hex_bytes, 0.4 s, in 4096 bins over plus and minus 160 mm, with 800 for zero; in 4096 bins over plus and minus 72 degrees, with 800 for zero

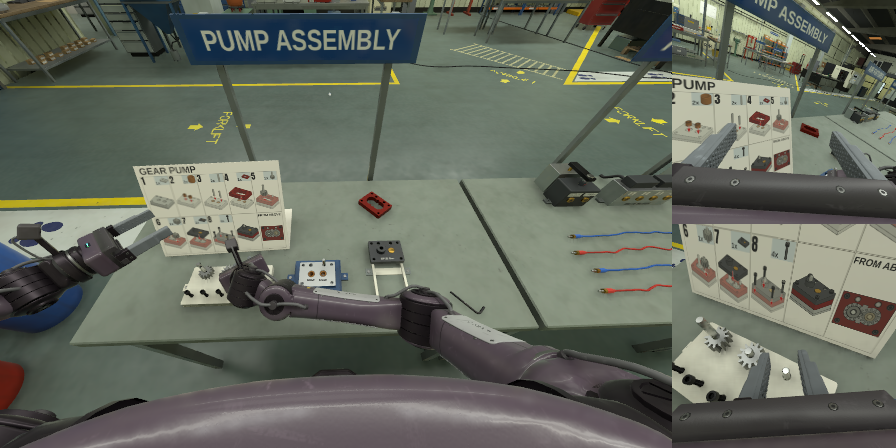R -271 591 319, -41 66 63, 83 0 55, 32. L -404 393 312, 63 7 78, 77 -24 -60, 110. Base. Camera 674, 0 78 62, 100 0 0

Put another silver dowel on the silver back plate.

7AF7FE839800800800CD97FF7FD7FD800800800000800800800
